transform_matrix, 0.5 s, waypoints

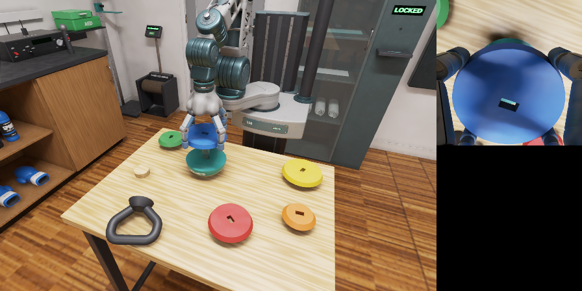R 396 -107 140, 0 0 -100, 47 88 0, 137, tips 0 -78 158, 77 0 158, 0 78 158, -79 0 158. Base. Camera 982 180 558, -76 -31 -58, -38 92 0
matrix: -0.881 0.474 -0.002 0.396 0.474 0.881 0.002 -0.107 0.003 0.001 -1.000 0.140; gripper: 0.137; thumb: 0.000 -0.078 0.158; index: 0.077 0.000 0.158; middle: 0.000 0.078 0.158; ring: -0.079 0.000 0.158
base: 0.000 0.000 0.000

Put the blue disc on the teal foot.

matrix: -0.881 0.473 -0.001 0.397 0.473 0.881 0.003 -0.107 0.002 0.002 -1.000 0.118; gripper: 0.122; thumb: 0.000 -0.048 0.159; index: 0.031 0.000 0.155; middle: -0.002 0.030 0.156; ring: -0.031 0.000 0.156
